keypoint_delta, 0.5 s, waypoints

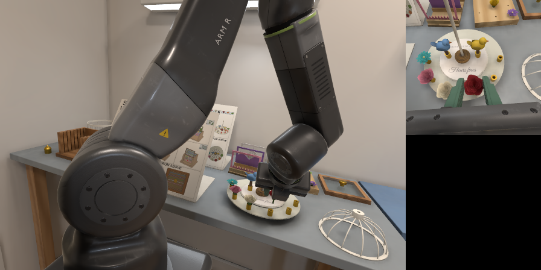R 219 269 489, 21 73 65, 96 -1 -30, 32. Base. Camera 1162, 2 25 97, 100 -9 0

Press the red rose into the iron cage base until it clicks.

R497510497502500500494500504 B500500500
